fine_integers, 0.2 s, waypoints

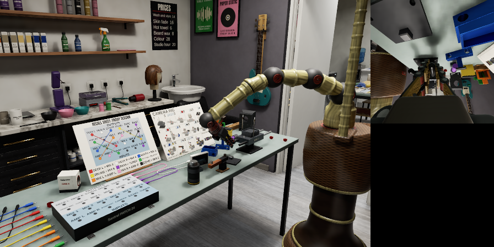R 518 401 79, -8 -76 -64, 99 -11 0, 13. Base. Camera -264 1743 629, 62 -74 -27, -77 -64 -1
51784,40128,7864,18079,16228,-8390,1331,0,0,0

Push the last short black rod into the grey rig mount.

51610,39241,7757,18059,16213,-8453,640,0,-15,-4
